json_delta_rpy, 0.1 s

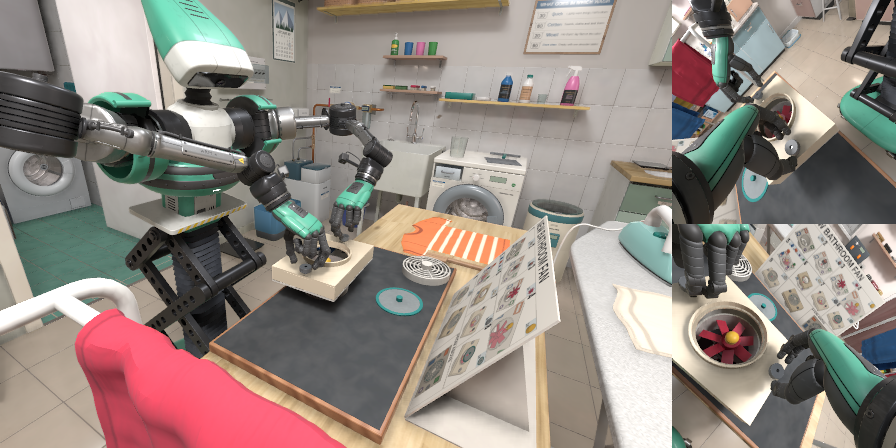R 456 -95 146, -1 -1 -100, 96 27 -1, 36, tips 15 21 124, 24 72 126, 6 72 125, -10 40 66, -22 39 59. L 452 103 147, 0 1 -100, 18 98 1, 35, tips 15 -22 124, 24 -72 126, 7 -72 125, -10 -40 66, -22 -39 59. Base. Camera 813 -636 498, -43 82 -38, 87 48 5

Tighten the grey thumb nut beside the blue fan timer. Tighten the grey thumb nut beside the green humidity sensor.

{"right": {"position": {"x": 0.3, "y": 0.3, "z": 0.2}, "rotation": {"roll": -0.1, "pitch": 0.0, "yaw": 8.9}, "grip": 0.38}, "left": {"rotation": {"roll": 0.0, "pitch": 0.1, "yaw": 8.8}}}
